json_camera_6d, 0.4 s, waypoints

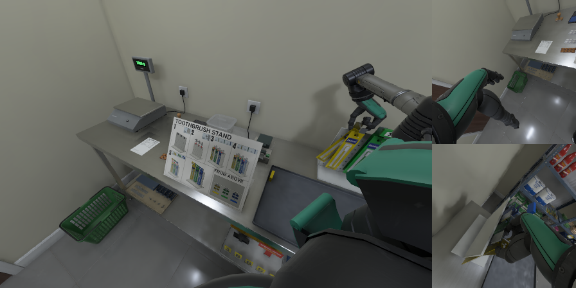R 588 -64 606, -1 77 64, 88 31 -36, 17, tips 16 23 124, 16 67 125, 7 44 68, -10 41 61, -22 40 55. L -487 -6 192, -1 78 63, 52 54 -66, 96, tips 15 12 123, 21 -106 124, 4 -106 125, -13 -107 122, -28 -104 102. Base. Head -31 39. Camera 603, 0 -78 -63
{"right": {"position": [0.588, -0.064, 0.606], "rotation": [0.472, -0.561, 0.680, 0.882, 0.306, -0.359], "gripper": 0.017, "thumb": [0.016, 0.023, 0.124], "index": [0.016, 0.067, 0.125], "middle": [0.007, 0.044, 0.068], "ring": [-0.010, 0.041, 0.061], "little": [-0.022, 0.040, 0.055]}, "left": {"position": [-0.487, -0.006, 0.192], "rotation": [0.853, -0.325, 0.410, 0.523, 0.539, -0.661], "gripper": 0.096, "thumb": [0.015, 0.012, 0.123], "index": [0.021, -0.106, 0.124], "middle": [0.004, -0.106, 0.125], "ring": [-0.013, -0.107, 0.122], "little": [-0.028, -0.104, 0.102]}, "base": [0.000, 0.000, 0.000], "head": [-0.548, 0.680]}

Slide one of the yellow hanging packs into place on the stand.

{"right": {"position": [0.589, -0.062, 0.606], "rotation": [0.472, -0.559, 0.681, 0.881, 0.307, -0.359], "gripper": 0.000, "thumb": [0.015, 0.030, 0.123], "index": [0.016, 0.063, 0.124], "middle": [0.007, 0.044, 0.065], "ring": [-0.010, 0.042, 0.059], "little": [-0.022, 0.040, 0.054]}, "left": {"position": [-0.487, -0.006, 0.192], "rotation": [0.853, -0.325, 0.410, 0.523, 0.539, -0.661], "gripper": 0.096, "thumb": [0.015, 0.012, 0.123], "index": [0.021, -0.106, 0.124], "middle": [0.004, -0.106, 0.125], "ring": [-0.013, -0.107, 0.122], "little": [-0.028, -0.104, 0.102]}, "base": [0.000, 0.000, 0.000], "head": [-0.548, 0.680]}
